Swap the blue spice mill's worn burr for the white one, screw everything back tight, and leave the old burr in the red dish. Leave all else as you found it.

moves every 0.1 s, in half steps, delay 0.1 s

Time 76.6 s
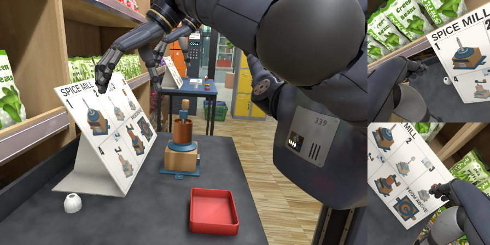C519 R490516456500600500404500473096t515488623i521606624m504606625r487607622l472604602e575498504 L472524371500600500596500527096t515512623i521394624m504394625r487393622l472396602e530499308

hold
B496500494
B485500479
R505498503 B471501460
L510494507 B462502447
R515496508 L514492510 B461502446
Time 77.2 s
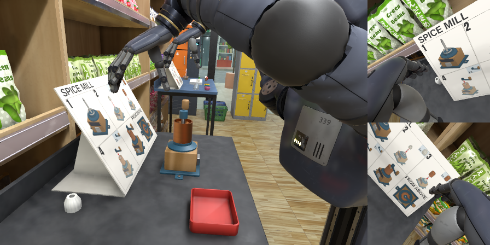C519 R509517469500600500401500484096t515488623i521606624m504606625r487607622l472604602e599498508 L481524387501600500599499516096t515512623i521394624m504394625r487393622l472396602e534499318

B467501456
B479501473
R487502491 L488506488
R486502494
hold
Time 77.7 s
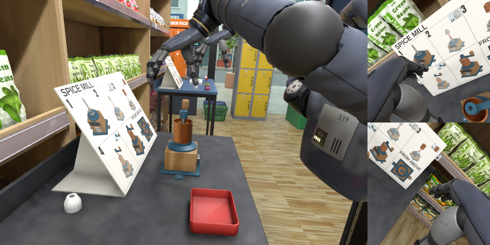C519 R528516480499600500400499493096t515488623i521606624m504606625r487607622l472604602e620499511 L493524401500600500600500507096t515512623i521394624m504394625r487393622l472396602e538499328

L500500500
hold
hold
hold
hold
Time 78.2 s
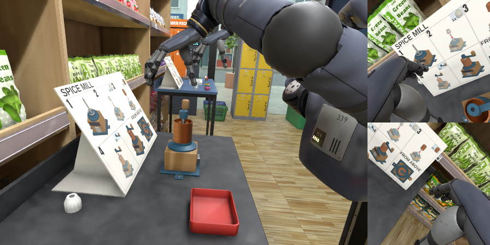C519 R527516480500600500400500492096t515488623i521606624m504606625r487607622l472604602e619498511 L493524400500600500600500508096t515512623i521394624m504394625r487393622l472396602e538499327

hold
hold
hold
Ri501500500r500495501
Rm501500500r500472499l501485506
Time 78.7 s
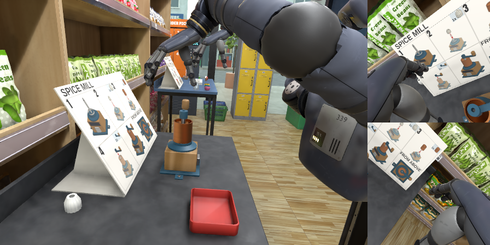C519 R527516480500600500400500492096t515488623i521606624m504606625r487606622l472604602e619498511 L492524400500600500600500508096t515512623i521394624m504394625r487393622l472396602e538499327

Ri502500500m502500500r501440477l505454502
Rr502441452l507436478
Rr504465447l506452454
Rr502491466l504480458
Rr500500488l501499479
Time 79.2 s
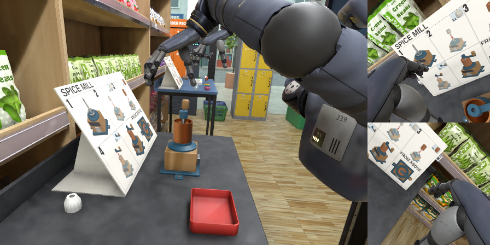C519 R527516480500600500400500492096t515488623i523606624m506606625r490540573l478537574e619498511 L492524400500600500600500508096t515512623i521394624m504394625r487393622l472396602e538499327

Rr500500497l500502494
Rl500501497
Li501500500r500505501
Rl501500498 Lm501500500r500528499l501515506
Li502500500m502500500r501560478l505546502
Lr502559452l507564478
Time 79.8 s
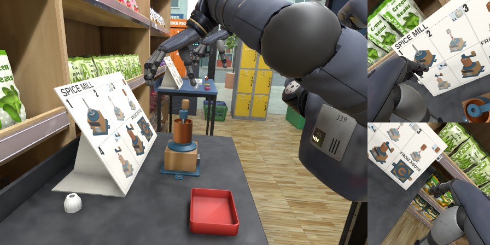C519 R527516480500600500400500492096t515488623i523606624m506606625r490540566l479539560e619498511 L492524400500600500600500508096t515512623i522395624m504394625r487411622l472404606e538499327

Lr504536447l506548454
Ll503521458
Ll500500478
Lr500499497l500499493
R500498500t500506501i501490501m500493500 L504500494t500494501i501510501m500507500l501499497
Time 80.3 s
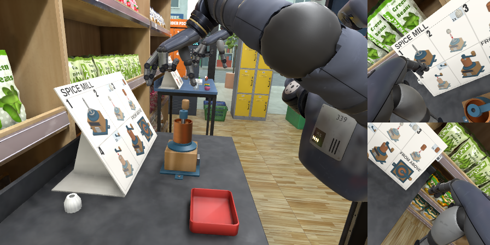C519 R527516480500600500400500492096t515488623i523606624m506606625r490540566l479539560e619498511 L492524400500600500600500508096t515512623i523394624m506394625r490460567l478461562e538499327

R500494500t500512501i501485501m500488500 L511502481500502500500t500488501i501515501m500512500l501500498e508488474
R502490499t500512501i500486501m500488500 L520506464500504500500t500488501i500514501m500512500e512482450
Rt500513500i500489500m500488500 L534506442500508500500t500487500i500511500m500512500
Rt500512500i500488500m500488500 L543510424500510500500t500488500i500512500m500512500
R499500498t500513500i500489500m500488500 L546512416500510500500t500487500i500511500m500512500
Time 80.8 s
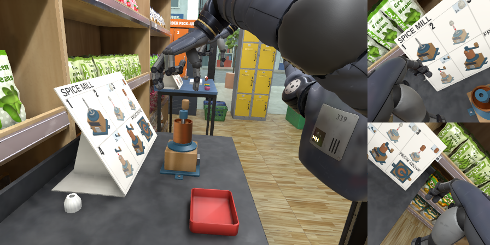C519 R527515480500600500400500492071t515503624i524587626m506591625r490540566l479539560e619498510 L498525391500600500600500503071t515497624i524413626m506409625r490460566l479461560e540497317

Rt500513500i500490500m501488500 L548512415499510498500t500489500i500504500m500511500
Rt500505500i500495500m501495500 L551512416499510498500t500496500i500504500m500505500
Rt500503500i500497500m500495500 L551512416500510500500t500497500m500504500
Rt500503500m500496500 L550512414499510498500t500496499i500504499m500503499r500500499l500500499
Rt500505499i500496499m500496499r500500499l500500499 L548512415499510498500t500499500i500501500m501502500r500501500
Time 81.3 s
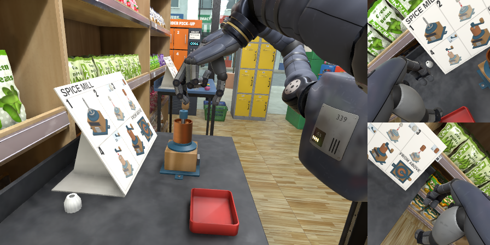C519 R527515480500600500400500492046t515516624i524576626m506577625r490540566l479539560e619498510 L513529365499600500600501493047t515485624i524423625m506422625r490459566l479461560e548503286

Rt500501500i500499500m500498500l500499500 L548512415499510498500t500494500i500503500m500503500r500500499
Rt500501500 L547510418499510498500t500501500i500499500m500500501r500500501
L542510427499510498500m500499500
Ri500501500r500500501 L534508442500508500500t500502500
Rl500501500 L522506463500506500500
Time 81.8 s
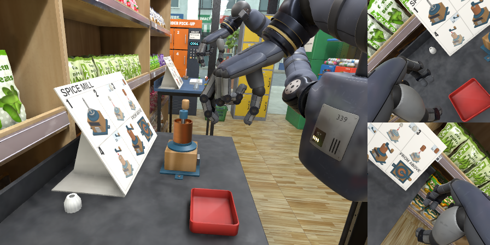C519 R527515480500600500400500492042t515518624i524575626m506575625r490540566l479538560e619498510 L525532345499600500599501484046t515484624i524423625m506423625r490460567l479461559e562512265

L513502481
L505502491r500500499
L501500497
hold
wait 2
R501502502498500501500
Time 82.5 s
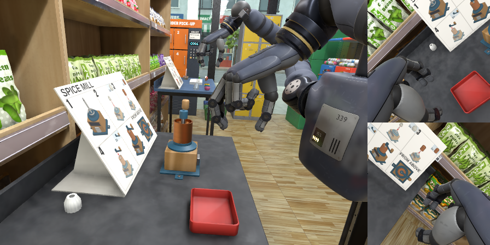C519 R527515480500600500400500492042t515518624i524575626m506575625r490540566l478539560e619498510 L527532342500600500598500483046t515484624i524423625m506422625r490460566l479461559e565513263

R500508504496502500500
R499514507492502502500e496530515
R498520510490502503500e492546524
R495524509486502502500e486556527
R491530504483502501500e480562527
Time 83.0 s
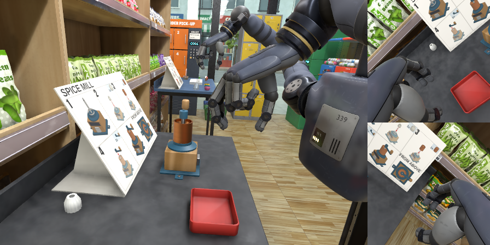C519 R526519481498600492400498494042t515518624i524575626m506575625r490540566l478539560e618507515 L527532342500600500598500483046t515484624i524423625m506422625r490460566l479461559e565513263

R487534495483500501500e471570527
R480536485484498503500e459576526
R474536473486494502500e446574521
R468530456486490502500e430570516
R463524440487488502500e416562509
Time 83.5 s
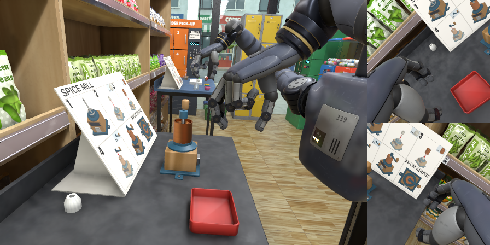C519 R521528477497597478400495492042t515518624i524575626m506575625r490540566l478539560e609523520 L527532342500600500598500483046t515484624i524423625m506422625r490460566l479461559e565513263

R460516426493486503500
R463508413498486505500e400540490 Le500500500
R466500405501484506500e395526479
R470490399505484506500e390506473 Le500500500
R472488400509488505500e394490464 Le500502500
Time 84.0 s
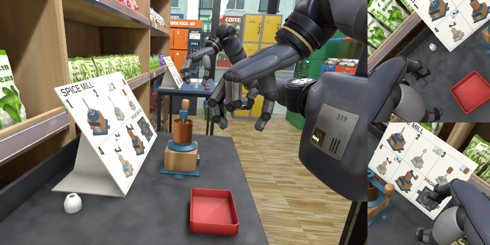C519 R510530452496597474403490477042t515518624i524575625m506575625r490540566l478539560e577536517 L527532342500600500599500483046t515484624i524423625m506422625r490460566l479461559e565513263

R478484407513492505500e405474459
R484482415514494507500e414468455
R490480423515496508500e427464455
R494482432515498508500e439462456
R497484442515500508500e452460459
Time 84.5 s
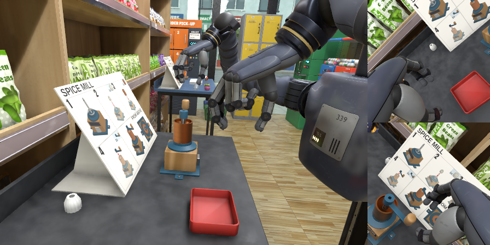C519 R506526431492599486405489471042t515518624i524576625m506575625r490540566l478539560e558529508 L527532342500600500599500483046t515484624i524423625m506422625r490460566l479461559e565513263

R499486452513500509500e464466466
R501488464509500509500e475472472
R502490477504500505500
R502494490504500503500
hold
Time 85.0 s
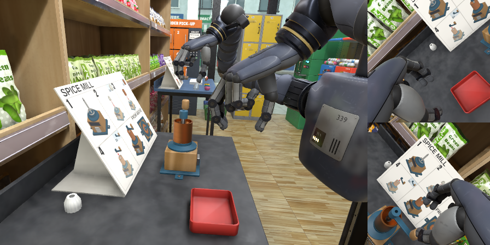C519 R506522421486599495406485470042t515518624i524576625m506575625r490540566l478539560e549521499 L527532342500600500599500483046t515484624i524423625m506422625r490460566l479461559e565513263

hold
R495526509
R492552515
R493566517
R493568514
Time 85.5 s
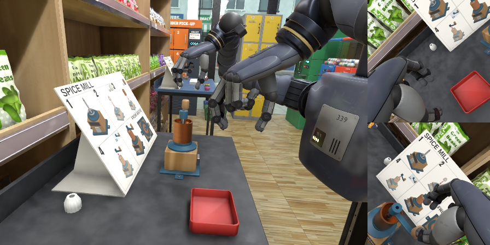C519 R505530423486599496406485470042t515518624i524576626m506575625r490540566l478539560e550524501 L527532342500600500598500483046t515484624i524423625m506422625r490460566l479461559e565513263

R495562509
R497550504
R491530504
R480510509
R472500511
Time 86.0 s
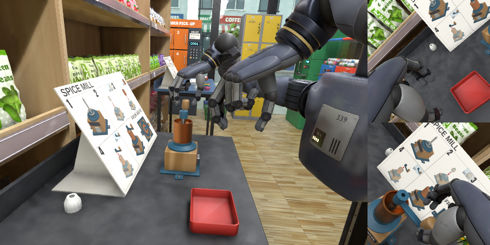C519 R502543426486599496406485470042t515518624i524576625m506575625r490540566l478539560e554532506 L527532342500600500599500483046t515484624i524423625m506422625r490460566l479461559e565513263

R467498509
R452498505e489496492
R433500499t497504500
R416500478t497506500
R411502454t497506500
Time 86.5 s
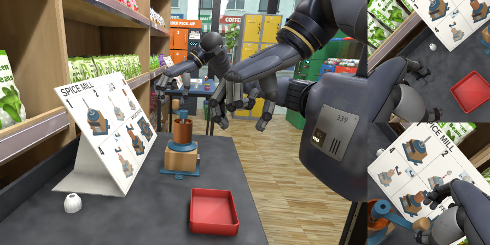C519 R490542426486599496406485470045t516516625i524576625m506575625r490540566l478539560e552531504 L527532342499600500599500483046t515484624i524423625m506422625r490460566l479461559e565513263

R430500427
R454498409t499503499
R487498398t500501500
R515498397t501500500e456480432
R545500410 Le505494497
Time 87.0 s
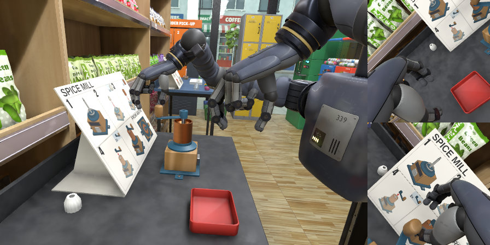C519 R477542404486599496406486470040t513520624i524576625m506575625r490540566l478539560e535530485 L526532342500600500598500483046t515484624i524423625m506422625r490460566l479461559e565513263

R570498424t502499500
R589498451t502499500
R600498477
R601500512t502499500
R595500541
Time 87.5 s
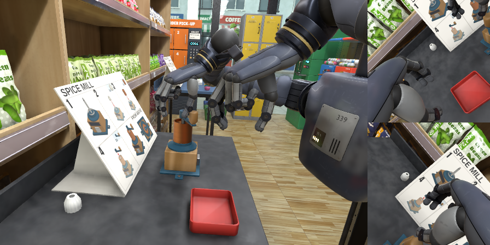C519 R498542390485599496406484470041t515519624i524576625m506575625r490540566l478539560e530526476 L526532342500600500598500483046t515484624i524423625m506422625r490460566l479461559e565512263

R577500568499500498500t501498500
R556500589
R526500601e572516596
R496500604e584516593
R464500597t499499500e575526573
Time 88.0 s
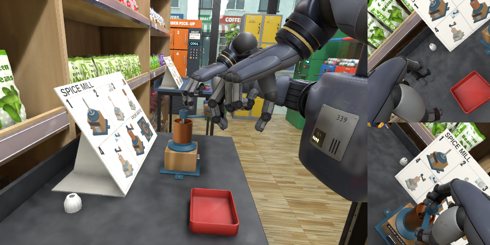C519 R512542414485599495406485470042t516518624i524576625m506575625r490540566l478539560e547528499 L527532342500600500598500483046t515484624i524423625m506422625r490460566l479461559e565513263

R438500583e556524548
R415500558t498500500
R402500531t498500500
R397500498
R401502470
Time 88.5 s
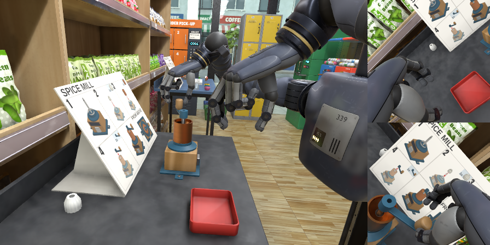C519 R493542427486599495406486470043t515517624i524576625m506575625r490540566l478539560e553533504 L527532342500600500599500483046t515484624i524423625m506422625r490460566l479461559e565512263

R418500439t499501500
R438500417501500502500e435488429
R468498400501494502500
R496498393501488502500t500502500
R529498398499482503500t501502500
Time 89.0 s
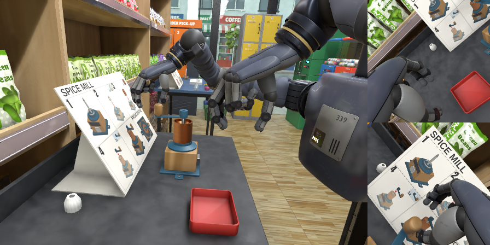C519 R476542407487599495407486467043t514517624i524576625m506575625r490540566l478539560e536531487 L526533342500600500598500483046t515484624i524423625m506422625r490460566l479461559e565512263

R558498408498480501500
R583498432498478501500
R597498456500476500500t502501500e501492502
R605500488500476500500
R603500517500478500500
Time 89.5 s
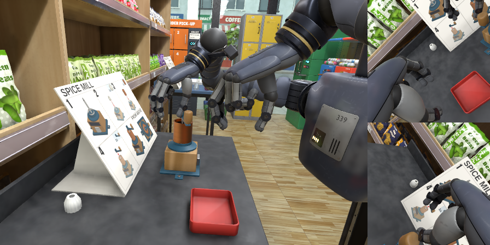C519 R496542388487599493416485448041t514519624i524576625m506575625r490540566l478539560e531530478 L526532342500600500598500483046t515484624i524423625m506422625r490460566l479461559e565512263

R589500548499478498500t501499500
R571500570499478498500
R545500576499480498500
R523500567499484498500t500498500
R507500539501490497500
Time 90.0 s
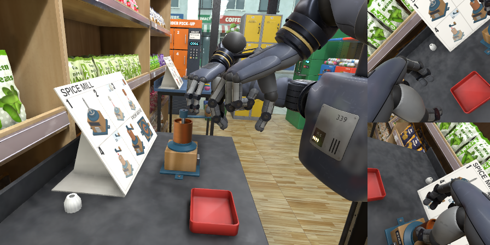C519 R515542403488599490427484433041t515519624i524576625m506575625r490540566l478539560e542533495 L527532342500600500598500483046t515484624i524423625m506422625r490460566l479461559e565512263

R502500513
hold
hold
R493500528500494500500
R485500556500488500500
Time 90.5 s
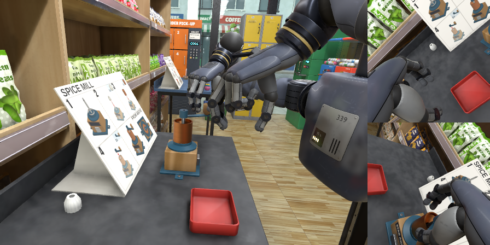C519 R515542408490599490430486430043t516518624i524576625m506575625r490540566l478539560e548535501 L526533342500600500598500483046t515484624i524423625m506422625r490460566l479461559e565512263

R468500573498482501500t499500500
R450500571498480501500
R428500554500480500500
R414500530500478500500t499500500e480504485
R408500502500478500500
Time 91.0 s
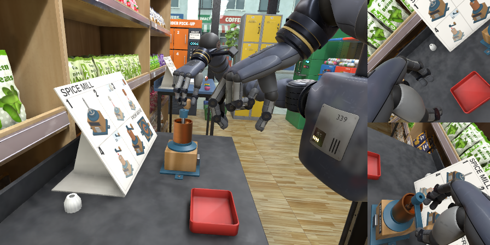C519 R500542423492599487444485418042t516518624i524576625m506575625r490540566l478539560e554539506 L527532342499600500598501483046t515484624i524423625m506422625r490460566l479461559e565512263

R410498479501478502500t498500500
R422500453501480502500t498501500
R436500431501480502500
R459500413501480502500
R482498407501480502500
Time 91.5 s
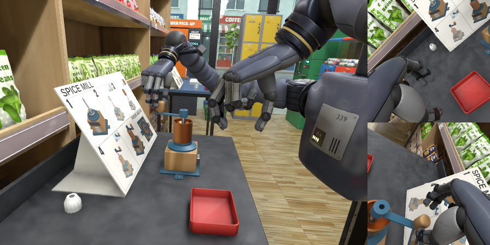C519 R481542412495599486460485410043t514518624i524576625m506575625r490540566l478539560e540539492 L526532342500600500599500483046t515484624i524423625m506422625r490460566l479461559e565512263

R510500404501478502500t500501500
R536500408500478500500e471492454
R562498422500480500500t501501500e484496472 Le498506501
R580498440498480501500e494506487
R592498465498480501500e501506502
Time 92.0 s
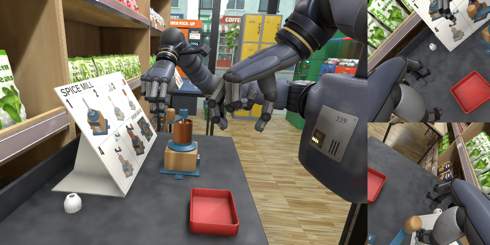C519 R492542387497599486481485403042t514518624i524576625m506575625r490540566l478539560e529538476 L526532342500600500598500483046t515484624i524423625m506422625r490460566l479461559e565513263

R599500490500478500500e511508519 Le499504498
R599500517500478500500t502501500
R591498541499480498500
R575500564499480498500
R555500582499478498500
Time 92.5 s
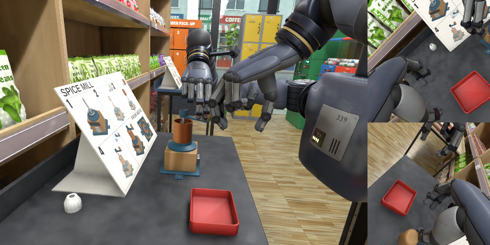C519 R515542391499599485498485401042t515519624i524576625m506575625r490540566l478539560e533540483 L527533342500600500598500483046t515484624i524423625m506422625r490460566l479461559e565513263

R529500593499478498500
R504500596502478499500t501499500
R475500592502478499500
R452500581501480497500e513500514
R441500557501488497500t500498500
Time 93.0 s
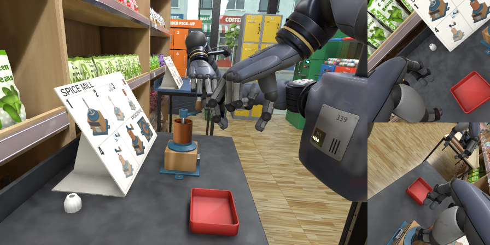C519 R517541415502599485518485403041t516519624i524576625m506575625r490540566l478539560e544544496 L527532342500600500598500483046t515484624i524423625m506422625r490460566l479461559e565513263

R439500536
R449500518t499499500
R462498505503500501500
R483496477508500503500
R495496452516500506500t499504500i500495500m500496500
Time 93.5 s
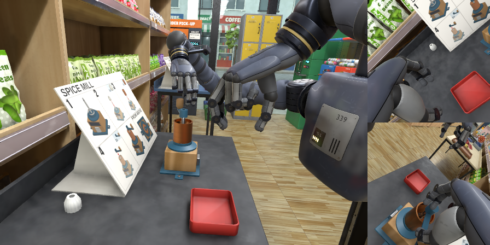C519 R504541420503599488522487403042t515518624i524576625m506575625r490540566l478539560e540543492 L526532342500600500598500483046t515484624i524423625m506422625r490460566l479461559e565513263

R491496440520500506500t500505500m500495500
R483500446520500504500t500505500i500495500
R487502468t501509499i499496499m500496499r500501499l501500499
R496500491t500501500i500499500m500499500l501500500
hold
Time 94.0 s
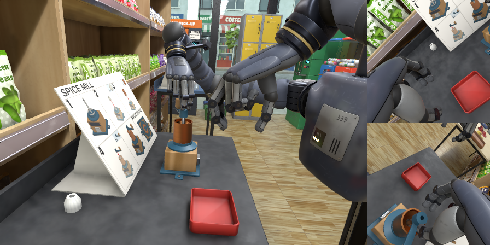C519 R501541410501600500522500403028t516526624i523569625m506569625r490540566l479539559e533538483 L526533341500600500599500483046t515484624i524423625m506422625r490460566l479461559e565513263

hold
R501516502501502502500
R501532502500504500500t500504500i500496500m500496500
R501526502i500495500m500495500
R501512502t500505500i500495500m500495500
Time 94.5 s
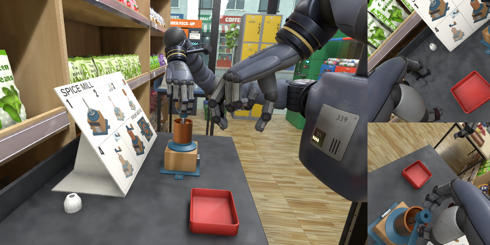C519 R502545411500600500520500402028t515525624i524568626m506568625r490541566l479539560e534540484 L527532342500600500598500483046t515484624i524423625m506422625r490460566l479461559e565513263

Rt500504500i500494500m500495500
Rt500504500i500495500m500495500
Rt500504500i500494500m500500499
Rt500506499i499497499m500497499
Rt501516495i498493497m500492497r500500498l500500498
Rt502524491i498488495m499488495r500500497
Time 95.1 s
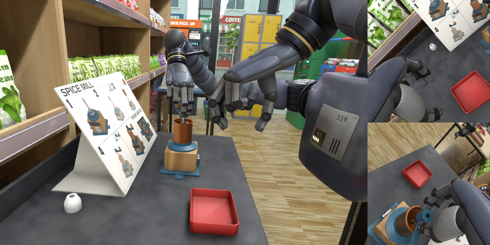C519 R502546411500600500520500402019t515530625i524563626m506564625r490541566l479539560e534541484 L527532342500600500599500483046t515484624i524423625m506422625r490460566l479461559e565513263

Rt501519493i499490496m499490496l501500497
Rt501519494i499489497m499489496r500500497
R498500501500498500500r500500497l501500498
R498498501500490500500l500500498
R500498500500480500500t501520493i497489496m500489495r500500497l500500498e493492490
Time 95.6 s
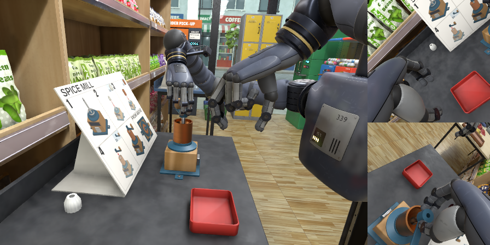C519 R502546411500600500521500402016t516531624i524562626m506563625r490540562l479540556e534541484 L527532342500600500598500483046t515484624i524423625m506422625r490460566l479461559e565513263

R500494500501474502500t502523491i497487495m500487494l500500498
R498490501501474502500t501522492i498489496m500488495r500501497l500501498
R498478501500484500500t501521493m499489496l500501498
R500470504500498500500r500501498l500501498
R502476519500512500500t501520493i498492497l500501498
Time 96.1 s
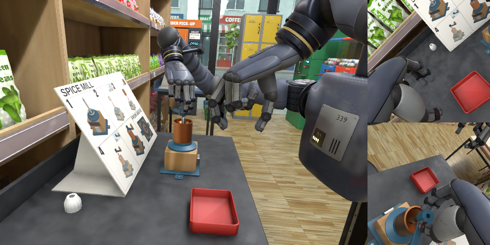C519 R501543411500600500539500408015t515531624i524560625m506563625r490541558l479541553e531538480 L526532342500600500599500483046t515484624i524423625m506422625r490460566l479461559e565513263

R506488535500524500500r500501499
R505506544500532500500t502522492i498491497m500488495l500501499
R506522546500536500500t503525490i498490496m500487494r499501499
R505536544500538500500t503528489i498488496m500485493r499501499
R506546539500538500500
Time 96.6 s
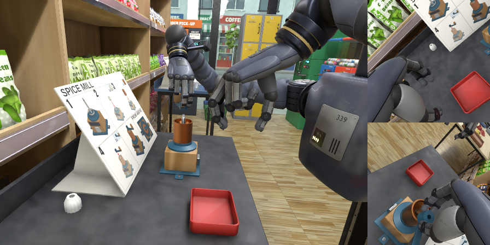C519 R502543420500600500517500402015t515531624i523560625m506562625r490542556l478542551e538540490 L527532342500600500598500483046t515484624i524423625m506422625r490460566l479461559e565513263

R505550538502538499500
R505550538502538499500
R504550536500538500500
R504550536500538500500
R505548538500538500500e566498546
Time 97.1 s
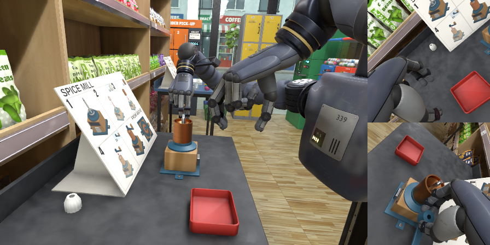C519 R503556430500600500481500402015t515531624i523559625m506562625r490543556l478542551e553545504 L526532342500600500598500483046t515484624i524423625m506422625r490460566l479461559e565513263

R505548538500538500500e563496539
R505548538501538502500e563496534
R506550535501538502500 L500500500
R506550537500538500500
R504548536500538500500
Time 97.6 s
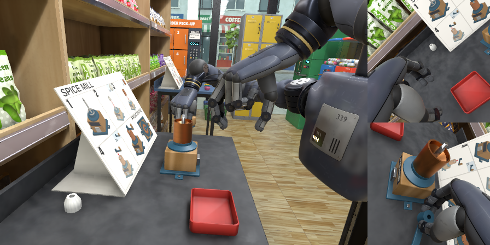C519 R504570440500600500448500415015t515531624i523559625m506562625r490543556l478542551e570545514 L526532342500600500598500483046t515484624i524423625m506422625r490460566l479461559e565513263

R503546534500536500500
R505544529502530499500
R503536521502520499500
R501530511500512500500
R500528504
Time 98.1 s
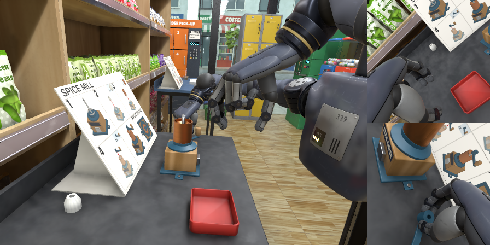C519 R505583449500600500424500435015t515531624i523559625m506562625r490543556l478542551e582542519 L527532342500600500599500483046t515484624i524423625m506422625r490460566l479461559e565513263

R501526502t501521492i499492497m500489495
R500518500t500507498i500497499m500496499
R500508500t500499500i500501500m500501500
Rt500498500i499502500m500502500
Rt500497500i499503500m500503500
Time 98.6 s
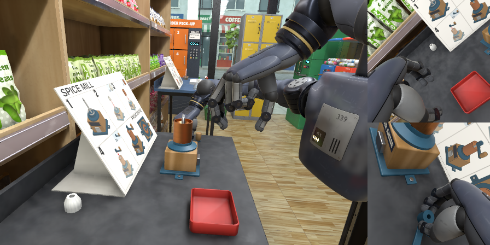C519 R505587449500600500424500436017t515530624i524560625m506563626r490543556l478542551e582543519 L527532342500600500598500483046t515484624i524423625m506422625r490460566l479461559e565513263

Rt500496500i500504500m500504500
Rt500490500i500511500m500510500r500500503l500498504
Rt500489500m500507500r500499504l500499503
Rt500490500i500507500r500498507l501498506
Rr500499504l501500503
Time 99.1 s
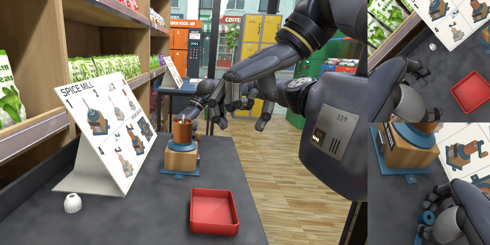C519 R505588449500600500424500435035t515522624i523570625m506572626r490542558l478541553e582543519 L527532342500600500598500483046t515484624i524423625m506422625r490460566l479461559e565513263

Rr500501504l500500503
R502496499r500500502l500500502
R502474499t499500500r500500502
R499450498500502500500t500503500
R498436487500506500500t500504500r500499501l501500501
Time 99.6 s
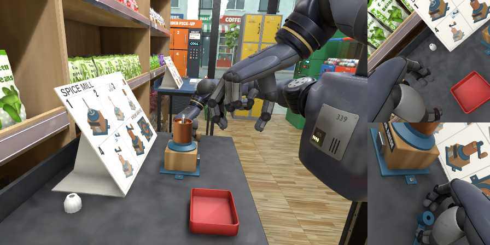C519 R506586449500600500424500435041t515516624i523573625m506573626r490541564l478540558e582542519 L526532342500600500598500483046t515484624i524423625m506422625r490460566l479461559e565513263

R497432475500512500500t500498500i500506500m500506500r500499501
R495432453500524500500t500488500i500514500m500514500
R492434437500532500500t500487500i500514500m500514500r500500501l500499501
R491436429500536500500i500509500
R492436428500536500500e399494446
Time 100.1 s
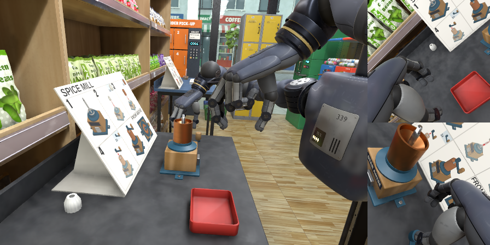C519 R504566438500600500412500452063t515508624i524586625m506586626r490540566l479539559e565545512 L527532342500600500599500483046t515484624i524423625m506422625r490460566l479461559e565513263

R492434428500536500500e395482433
R492434428502536499500e398468425
R492436428502536499500e405454417
R493440430500536500500e425434423 Le502502499
R497462442500536500500e448432434
